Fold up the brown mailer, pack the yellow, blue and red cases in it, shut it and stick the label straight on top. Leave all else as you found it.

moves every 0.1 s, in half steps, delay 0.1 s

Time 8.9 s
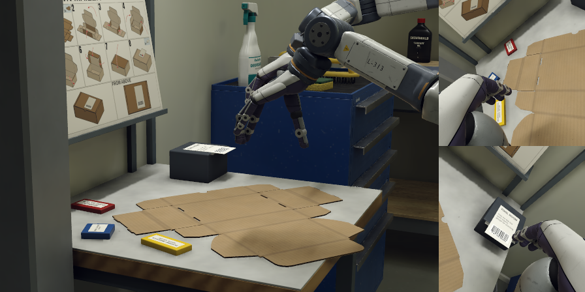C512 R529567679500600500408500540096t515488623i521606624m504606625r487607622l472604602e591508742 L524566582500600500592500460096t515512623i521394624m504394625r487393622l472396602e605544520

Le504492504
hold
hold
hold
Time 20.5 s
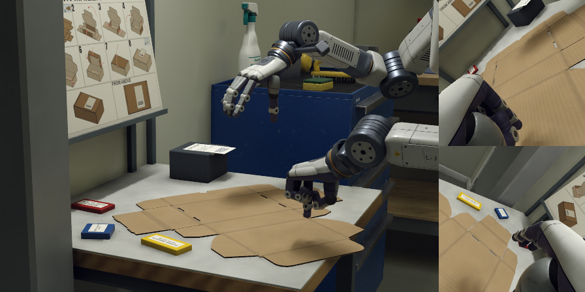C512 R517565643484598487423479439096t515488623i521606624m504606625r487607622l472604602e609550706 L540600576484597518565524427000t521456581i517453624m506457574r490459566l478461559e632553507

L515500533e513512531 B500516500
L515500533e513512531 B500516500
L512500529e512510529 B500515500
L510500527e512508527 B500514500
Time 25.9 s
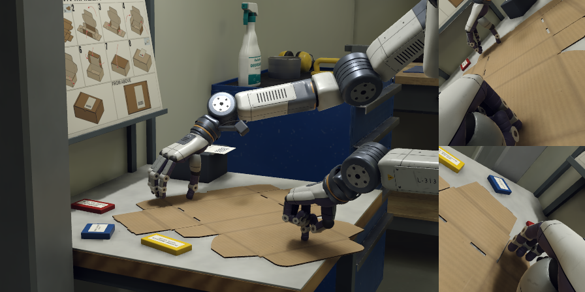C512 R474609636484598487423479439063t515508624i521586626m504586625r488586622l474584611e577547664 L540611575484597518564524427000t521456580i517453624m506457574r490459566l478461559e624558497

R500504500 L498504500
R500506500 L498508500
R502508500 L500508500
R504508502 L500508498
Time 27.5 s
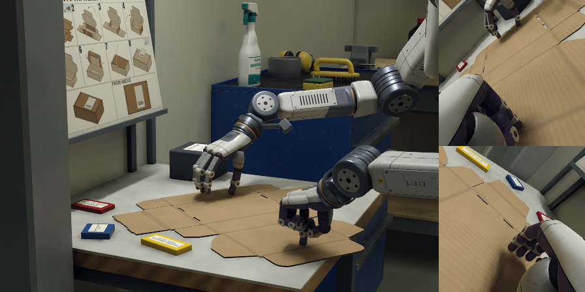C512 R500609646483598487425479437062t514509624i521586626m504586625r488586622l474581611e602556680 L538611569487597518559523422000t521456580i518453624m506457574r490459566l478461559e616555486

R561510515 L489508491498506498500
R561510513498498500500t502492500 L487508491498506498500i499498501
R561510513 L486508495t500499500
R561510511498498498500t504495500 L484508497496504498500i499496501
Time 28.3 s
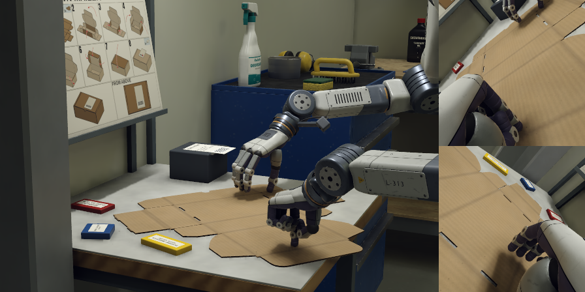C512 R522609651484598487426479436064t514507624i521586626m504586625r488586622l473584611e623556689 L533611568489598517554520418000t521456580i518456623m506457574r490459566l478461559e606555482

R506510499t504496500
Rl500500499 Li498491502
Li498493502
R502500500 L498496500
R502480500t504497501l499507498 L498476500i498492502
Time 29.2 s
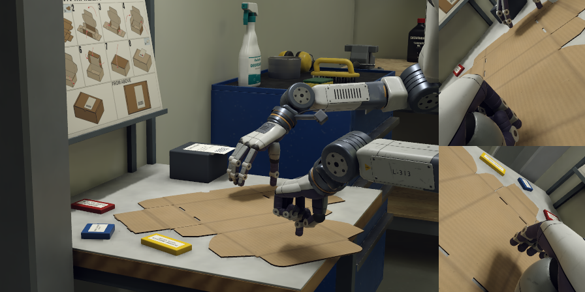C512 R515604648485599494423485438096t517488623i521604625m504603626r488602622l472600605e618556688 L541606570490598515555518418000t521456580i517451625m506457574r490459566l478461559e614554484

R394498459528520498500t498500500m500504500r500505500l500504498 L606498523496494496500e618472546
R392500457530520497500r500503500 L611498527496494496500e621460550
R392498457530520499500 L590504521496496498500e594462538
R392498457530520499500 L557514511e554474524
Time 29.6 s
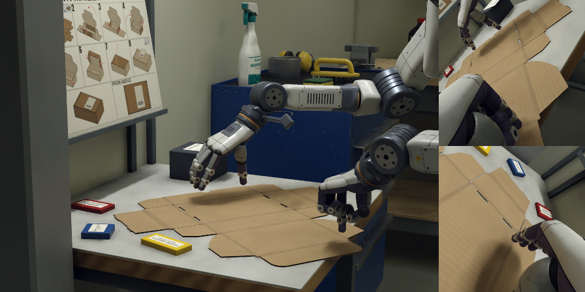C512 R497604642487598512417496445096t515488623i521604625m504606626r488607622l472604603e603557678 L560606574492599512558515420000t521456580i517452625m506457574r490459566l478461559e631549490

R392500457530518497500 L522518504500498500500e519492508
R390502455530518497500 L506514501e502498502
R402508460526516498500e395440414 Le498502500
R423516466520514500500e412436429
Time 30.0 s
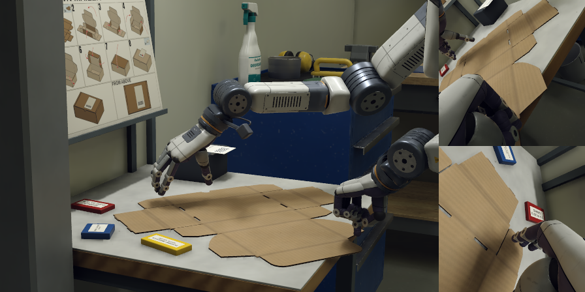C512 R474604633492594533410508457096t515488623i521604625m504606626r488607622l472604602e576549656 L564609575491599511559514421000t521456580i517452625m506457574r490459566l478461559e639546494

R450516482514510501500e440448451
R477510494
R494504501
hold
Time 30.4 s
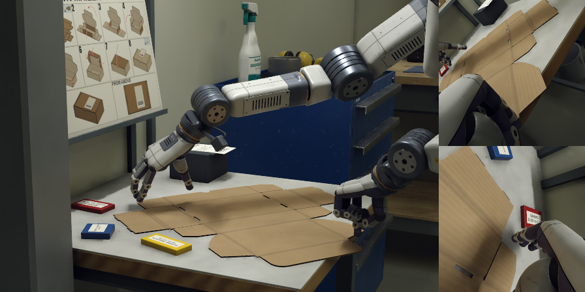C512 R468606631494592540408510462096t515488623i521604625m504606626r488607622l472604602e568542650 L565609575491599511559514421000t521456580i517452625m506457574r490459566l478461559e638546494

hold
R500510498 L498508502
R500520498e496496496 L498518502
R500524496e492492495 L500520504
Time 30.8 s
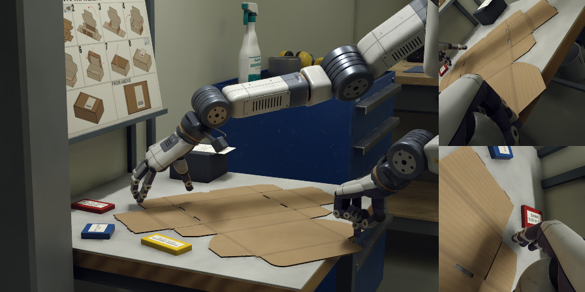C512 R468608631494592539408510462096t515488623i521604625m504606626r488607622l472604602e568542649 L564610575491599511559514421000t521456580i517452625m506457574r490459566l478461559e638547494

R498516498e494492499 L500516502
R506508499e501498506 L496510500
R516502503e510506523 L490504495
R529502516500502500500e520512546 L491500483500502500500
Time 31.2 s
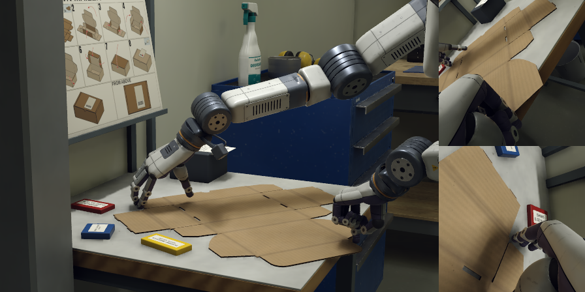C512 R468610631494592540408510462096t515488623i521604625m504606626r488607622l472604602e567541649 L564612576492599512559514421000t521456580i517452625m506457574r490459566l478461559e637547494

R539502533500504500500e529516560 L496500472
R546502544 L499500466500504500500
R546500546500504498500i500502500 L497500466
R546502544500504498500 L495502466500504500500
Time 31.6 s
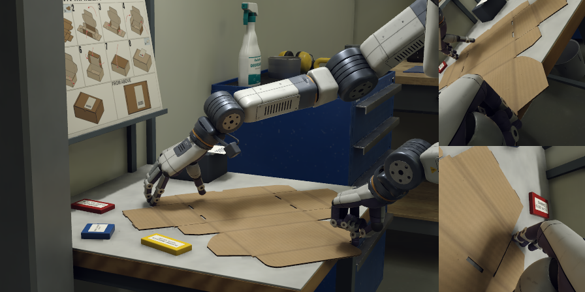C512 R477610638494592540407510464096t515488623i521605624m504606626r488607622l472604602e575545662 L563612570492599512557514419000t521456580i517452625m506457574r490459566l478461559e633545487

R546500542500506500500i501501500 L493500468
R548502540 L492500471500504500500
R547502538500504500500 L492500473
R549502538500504498500 L490500473500504500500
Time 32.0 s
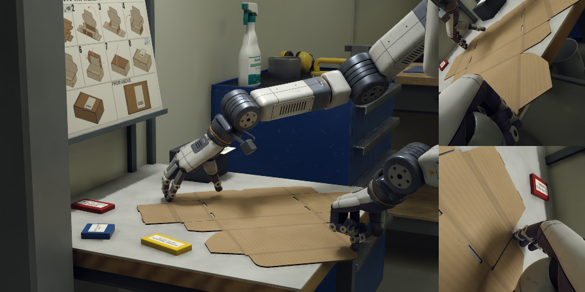C512 R485610645495592540406509466096t515488623i521608623m504606626r488607622l472604602e581548670 L562612564492599512556514418000t521456580i517452625m506457574r490459566l478461559e630542481

R549502538500504498500i500498501 L488500475
R551502538500504498500 L486500475500504500500
R551502538i500497501 L484500477
R553502538502504498500 L482500479498504500500
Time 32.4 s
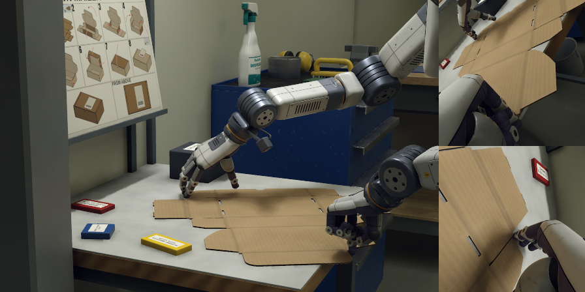C512 R495610652496592540405509469096t515488623i521607624m504606626r488607622l472604602e590550678 L559612559492599512554515417000t521456580i517452625m506457574r490459566l478461559e625539475

R551502536 L480500482
R551502534500504498500 L477500484500502500500
R553502536 L475502484500502500500
R553502536500504500500 L473502486500504500500
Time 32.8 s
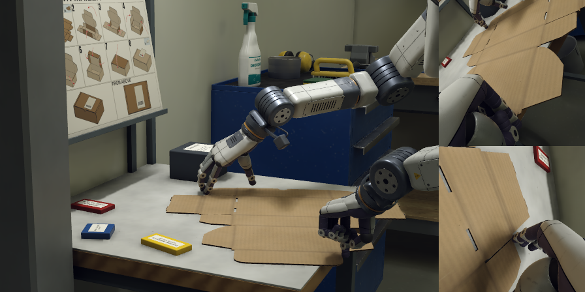C512 R505610659497592540405510471096t515488623i521603625m504606626r488607622l472604602e600551685 L555612556493599512553514416000t521456580i517452625m506457574r490459566l478461559e619538470

R551502534i501502499 L471500488500504500500
R534504521i501503499 L479500494
hold
Ri501504499
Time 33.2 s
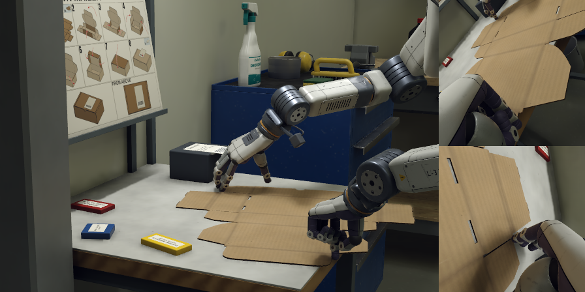C512 R513610664497592540404509472096t515488623i521605624m504606626r488607622l472604602e609550691 L551612554493599512551514415000t521456580i517452624m506457574r490459566l478461559e611537467

hold
hold
R523502516500502498500i501502499 L482500498500502500500e484506497
R547502532 L464500497500504500500
R566502545 L446498499500504500500
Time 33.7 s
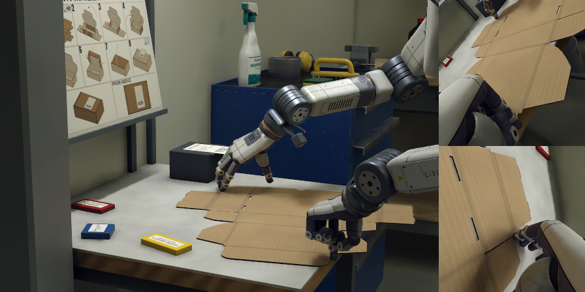C512 R517610667498592540404510473096t515488623i521609623m504606626r488607622l472604602e613550693 L548612554493599512550514415000t521456580i517453624m506457574r490459566l478461559e608538466

R566502545i500498501 L442498503500504500500
R566502545500502500500 L430500508500504502500i499493503
R562502541i500497501 L429504514500504500500
R561502539i500496502 L425504518500504500500
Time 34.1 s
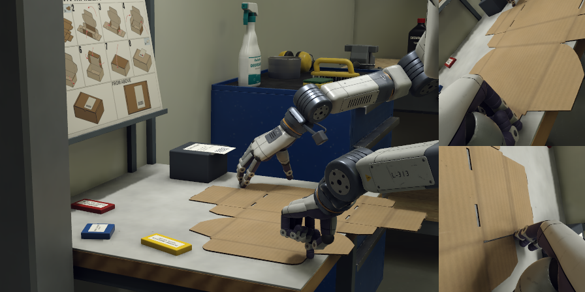C512 R528610674498592540404509474096t515488623i521609623m504606626r488607622l472604602e622547699 L538612555493599513548515413000t521456580i518454624m506457574r490459566l478461559e599539465

R557502537 L426502522500504500500i499496501
R555502534i501497501 L426502526498506500500
R551502530500498498500 L426502528i499496501
R548502524i501497501 L426502530500504500500
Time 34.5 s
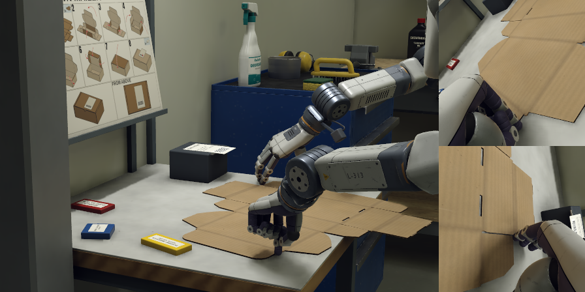C512 R540610681498592540404509474096t515488623i521606624m504606626r488607622l472604602e634542704 L523612559494599512545514412000t521456580i518454624m506457574r490459566l478461559e584543468

R548502522502498498500 L428502532502504500500e443528537
R548500516500498498500 L431502536500504500500i499495502
R549502514500496498500 L431502538500504500500
R551502510500496500500i500498501 L431502540500504500500
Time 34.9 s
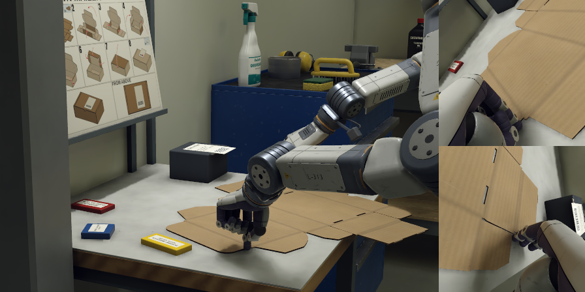C512 R549610685498592540404510472096t515488623i521605624m504606626r488607622l472604602e642537707 L510612566494599513543514411000t521456580i517454624m506457574r490459566l478461559e573549474

R550502504500496500500i500497501 L431504540500504500500i499495502
R552502498500494498500i500496501 L433504542500504500500
R554502494500494498500 L435504544500504500500
R557502487500494498500 L438504545500504500500i499496501
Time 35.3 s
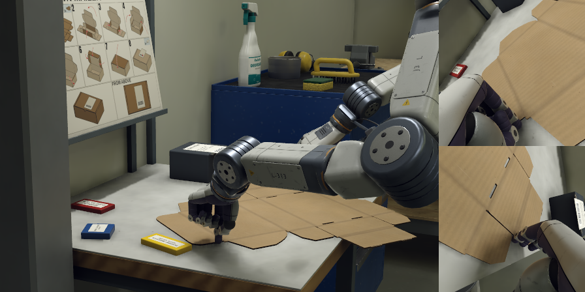C512 R560610685496592540406510468096t515488623i520603625m504606626r488607622l472604602e651530710 L495612574495599513540514409000t521456580i517452624m506457574r490459566l478461559e559554486

R559502481500492500500 L440504549500504502500
R558502475500492500500i501497501 L440504551500506502500
R558502469500490498500i501496501 L444502555
R557502463500490498500 L445502557500504500500i499494502
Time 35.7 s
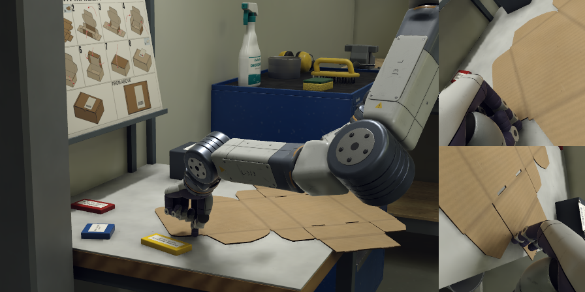C512 R570610681494592540407509464096t515488623i520601625m504606626r488607622l472604602e657526710 L485612583495599513536514408000t521456580i517453624m506457574r490459566l478461559e552556494

R553504459500490498500i502497501 L449502558500504500500
R548504456500490498500i502497501 L451504560500506500500
R544504454502490498500i502496501 L455504564
R540504452500488498500i502498501 L457504566500504500500i499497501
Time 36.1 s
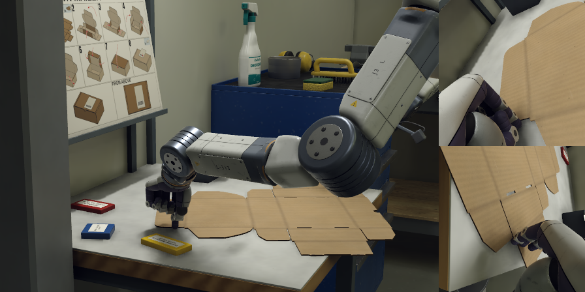C512 R580610673491592539410509458096t515488623i520599626m504606626r488607622l472604602e662523710 L475612594496599514533514407000t521456580i517451625m506457574r490459566l478461559e543557508

R534504451500488498500 L459504568500504502500
R526504452500488498500i502499500e501510494 L462504569500506502500
R522504450502488498500i502500500 L464504571
R516504449500488498500i503502499 L468504571500504500500i499497501
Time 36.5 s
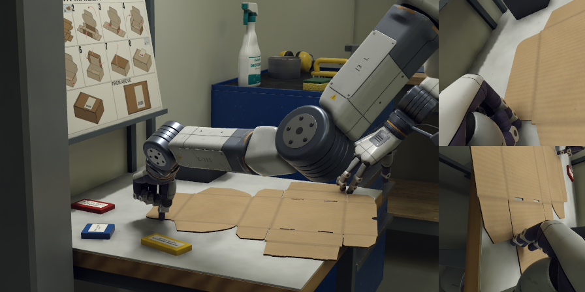C512 R586610664488592539413509452096t515488623i520597627m504606626r488607622l472604602e664523709 L467612607496599514530514406000t521456580i517451625m506457574r490459566l478461559e536555522

R514504451500490498500 L473504566500504500500i499498501
R507504465i503503499 L482504548
Ri502500500
R500504498502498498500i502499501 Li500499500
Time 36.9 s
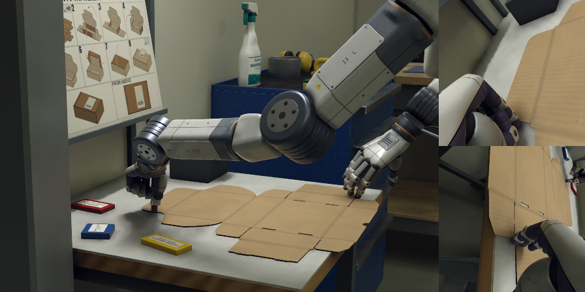C512 R588610656486592538416509447096t515488623i521599626m504606626r488607622l472604602e665527707 L463612618497599514528514405000t521456580i517453624m506457574r490459566l478461559e530552537

Ri502498501
Ri502500500
Ri502501499 L500502498i499498501
R500490502 L500486496i499497501
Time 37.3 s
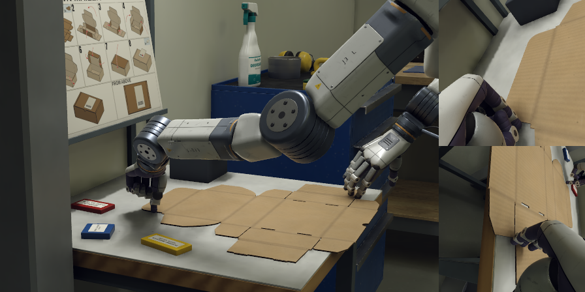C512 R589610656486591538416509446096t515488623i521599626m504606626r488607622l472604602e665527707 L463612619496599514528515405000t521456580i517453624m506457574r490459566l478461559e530551537

R502472504i502500500 L497464492i499498501
R488464497496496494500i501502500 L518454478502500502500
R465470489489492491500i499504500 L553466457506500501500i500499500
R442484479483486487500i498505499 L585484439508498503500i500501500
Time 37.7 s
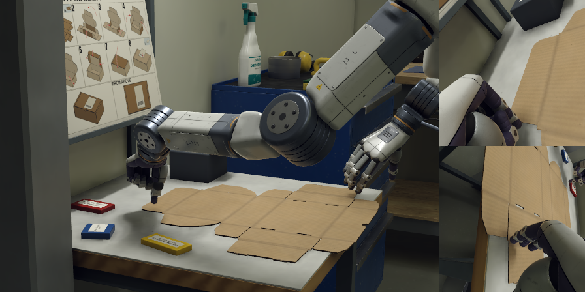C512 R588606656488593536417510445096t515488623i523601625m504606626r488607622l472604602e664524708 L465606616495599514528515405000t521456580i517451625m506457574r490459566l478461559e530552533

R427492472481482484500 L597490432510498503500
R419498469478480482500i499502499 L601494431512498503500
R417500471476482482500 L601494433512498501500
R419500471476482482500 L601494437512498503500
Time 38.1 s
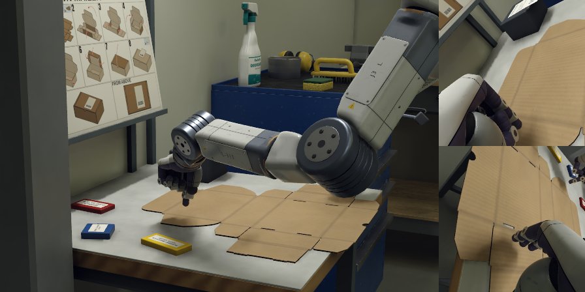C512 R574604650494597523425511434096t515488623i521605624m504606626r488607622l472604602e653529710 L483604603493597521529522407000t521456580i517452625m506457574r490459566l478461559e543558511

R419498471476482482500 L605496441512498503500
R421498468476480482500 L610500451514496503500
R419498469476482482500 L615502462514494505500e604498429
R417500469476482480500 L618504470516492505500e614498442
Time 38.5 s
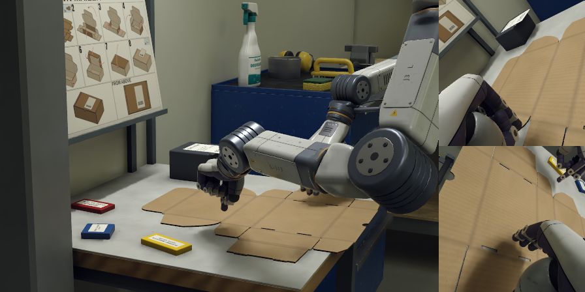C512 R558604643504600507436509424096t515488623i521606624m504606626r488607622l472604602e635534709 L504603593490595529531531410000t521456580i517452625m506457574r490459566l478461559e559558492

R417500471476482480500 L620504474517492507500e616492448
R419500471476482482500 L618504474517492507500e614484452
R419500469477482484500 L618504474515492507500e613474456
R417500469476482482500 L618506472514492505500e607466459
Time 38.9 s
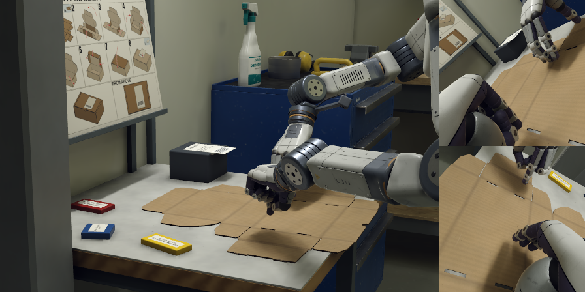C512 R541604636519598492448503415096t515488623i521606624m504606626r488607622l472604602e611540702 L529603587483590540534543417000t521456580i517452625m506457574r490459566l478461559e587556480

R417500469476480482500 L620506472516492505500e597456460
R417500469476480482500 L618506472517494507500
R419502469479482484500 L618504474517492507500
R438512475483488487500 L612508477515492507500
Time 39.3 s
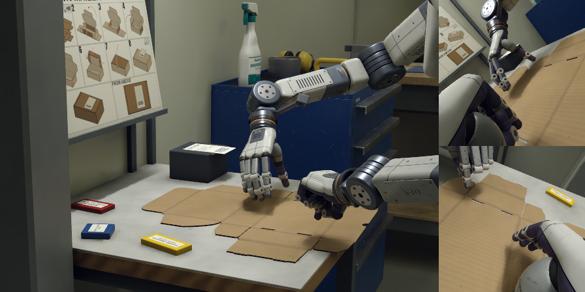C512 R527604631531593481458495409096t515488623i521606624m504606626r488607622l472604602e596542692 L549604583477585547536552423000t521456580i517452625m506457574r490459566l478461559e601549474

R467524487491494493500 L609512481514490505500
R490524497 L594524492515490507500
L575534508515486509500
R500504502 L545534514513490507500
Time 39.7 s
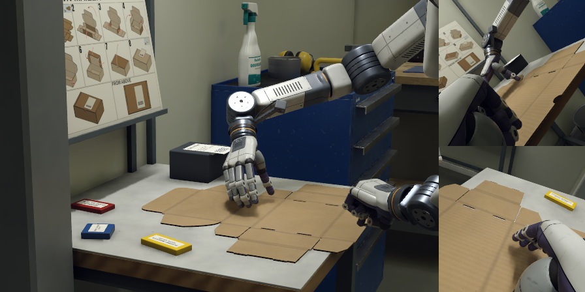C512 R521607628536590477462492408096t515488623i521606624m504606626r488607622l472604602e585544681 L570607580469578554539562432000t521456580i517452624m506457574r490459566l478461559e613542471

L521518508
hold
hold
L500500500
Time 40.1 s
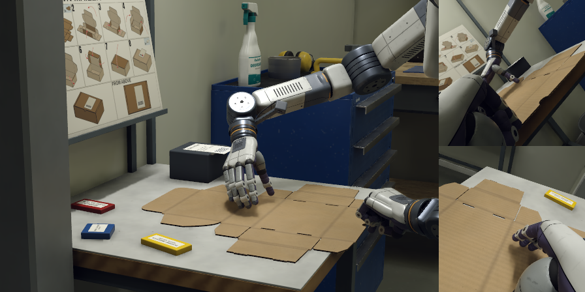C512 R521607628536590477462492408096t515488623i521606624m504606626r488607622l472604602e585544682 L573610582466576555540565435000t521456580i517452624m506457574r490459566l478461559e614543472

R500502500 L500506502502500502500
R500510502 L498524500511502507500
R500518500 L496540496519504510500
R500522500 L492544495523506512500
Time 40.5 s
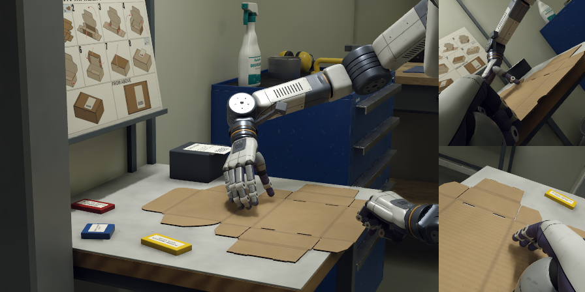C512 R521609628536591477462492408096t515488623i521606624m504606626r488607622l472604602e585544681 L573612582465573559537569438000t521456580i517452624m506457574r490459566l478461559e612545473

R500520498 L490534501521506510500
R502520500 L483520507515504509500
R504522500 L479504512508502505500
R506522501 L481486510
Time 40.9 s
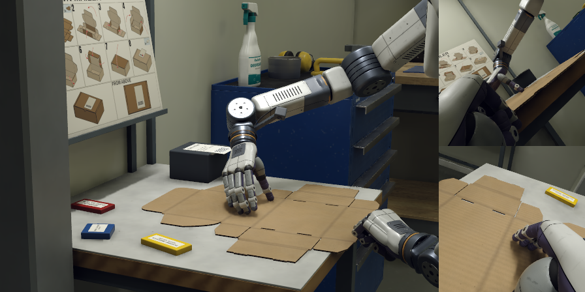C512 R521611628535591477462491408096t516487623i521606624m504606626r489607622l472604602e585545679 L570617582462562568531578446000t521456580i517452624m506457574r490459566l478461559e602551476

Rt498501500r498500500 L485468507e491490489
Rt497502500r497501500 L485450507
Rt496502500r496501500 L481432508i500499500
L471412512i499497501
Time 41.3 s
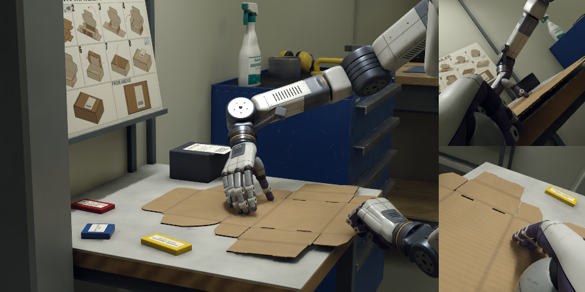C512 R521611628535591478462492408096t517486622i521606624m504606626r490607621l472604602e584545679 L567609584462562569530579446000t521456580i518457623m506457574r490459566l478461559e600548473

Rt496503501r495500500 L459398515i499494502
Rt496503501 L448394522i498492503
Rt496503501 L436398527i498490504
Rt495503500 L426406530i498491503
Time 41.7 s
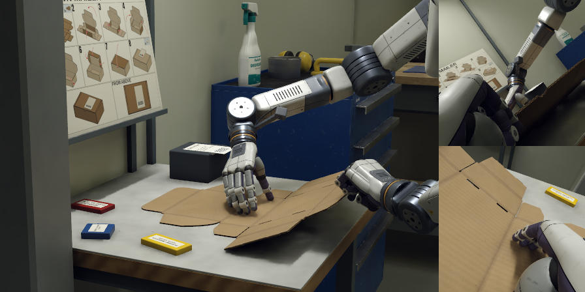C512 R521611628535591478462492408096t516487623i521606624m504606626r488607621l472604602e585545679 L560589587462562569530579446000t521456580i518457623m506457574r490459566l478461559e601543469

L417414535
Rr497500501 L407426540i499494502
Rt495504501 L403434540
L399446541
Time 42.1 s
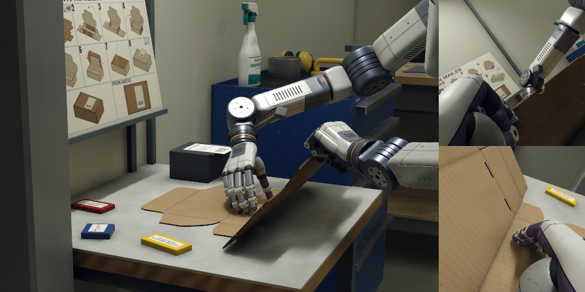C512 R521611628535591478462492408096t516487623i521606624m504606626r487607621l472604602e585545679 L543574594462562569530579446000t521456580i517451625m506457574r490459566l478461559e600549474

Rr497499501 L405460538
L430474528
Rt494504500 L471490510i500499500
L529512488498498498500
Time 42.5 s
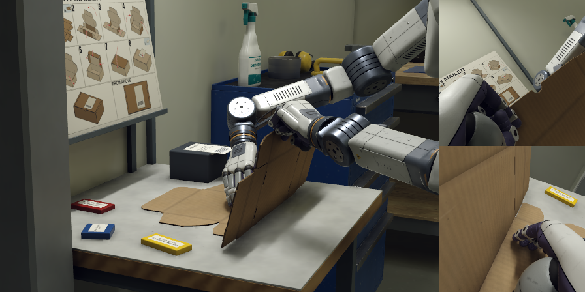C512 R521611628535591477462492408096t517487623i521606624m504606626r488607622l472604602e585545679 L530568599462562569530579446000t521456580i517450625m506457574r490459566l478461559e595556481

L574532470496498498500i500499500
L595548462496500498500
Rt493505500 L591558462496500498500
Rt493506500 L583570465e504454455
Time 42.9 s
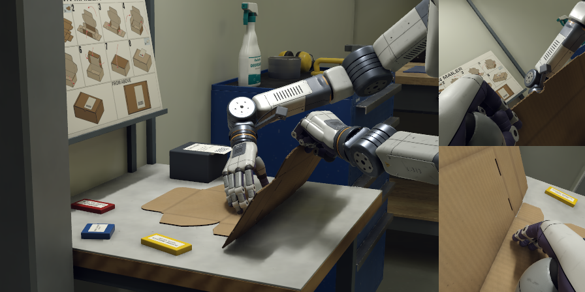C512 R521611628535591478462492408096t516487622i521606624m504606626r487608622l472604602e585545679 L544574594462563567531577445000t521456580i517453624m506457574r490459566l478461559e602550476

Rr497498501 L578578467e493466466
L570588470e484480479
Rt493506501r497497501 L568586470498504498500i499498501e491490491
Rt491506500r497496501 L566572472492510495500
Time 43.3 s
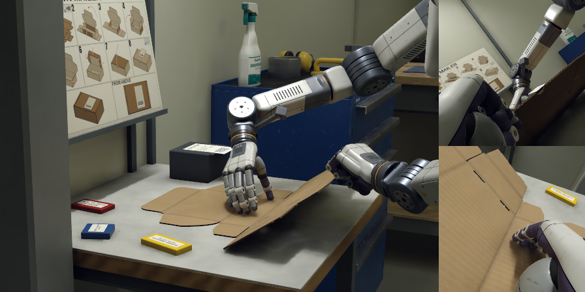C512 R521611628535591478462492408096t516488622i521606624m504606626r488609621l472604602e585545680 L560590587462564567531577444000t521456580i517452624m506457574r490459566l478461559e603543469

R506520499 L560552473487514491500i500499500
R506510499 L548534474487508493500i500501500
R508496497500500500500r497496501 L534520477490500495500
R512482495500500504500r498495501e520494526 L523510484494496497500i500501500
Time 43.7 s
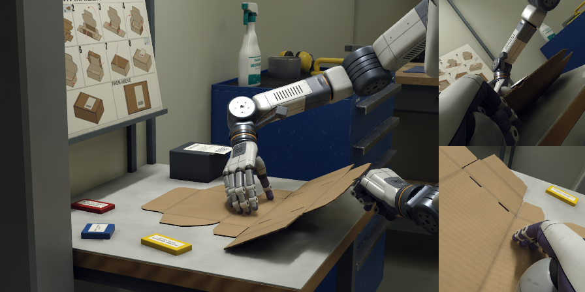C512 R521610628535591479462493408096t512490622i521606624m504606626r485608621l472604602e585545681 L572600581468571563531571437000t521456580i517452625m506457574r490459566l478461559e604539466

R518468495503502510500t496503500r499496501 L513504491
R519458492505502512500t504497501r501500500
R525462490507502515500t507495501r502502500
R535472483512500521500
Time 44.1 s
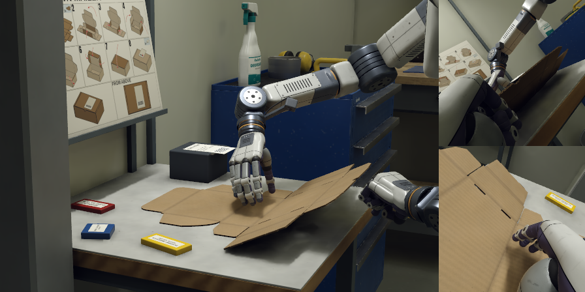C512 R524604627529594481461493408096t510491623i521606624m504606626r485605622l472604602e590543686 L574600580468572562532570436000t521456580i517452625m506457574r490459566l478461559e605538466

R546482480514502529500t504498500 L498504500
R552486476517502533500 L498510502498496498500
R552490478517502533500 L498520504496494496500
R550500476517500533500 L499536508492492497500
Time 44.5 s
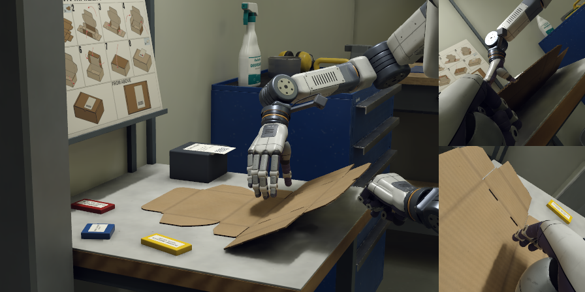C512 R532601623510599491461496408096t515488623i521606624m504606626r487607622l472604602e600542695 L573601580468572561534569436000t521456580i517452625m506457574r490459566l478461559e606539466

R545514480519500533500 L497544508492492497500
R541538481519500533500 L497538506494492497500
R531546485518502529500 L496524504496494496500
R517534491511500517500 L498512502
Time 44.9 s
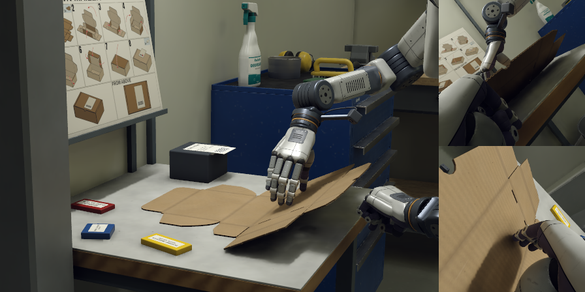C512 R540605620489599503462499408096t515488623i521606624m504606626r487607622l472604602e609544698 L573609581467576556539565435000t521456580i517452625m506457574r490459566l478461559e611542471

R504512498505500508500
hold
hold
hold
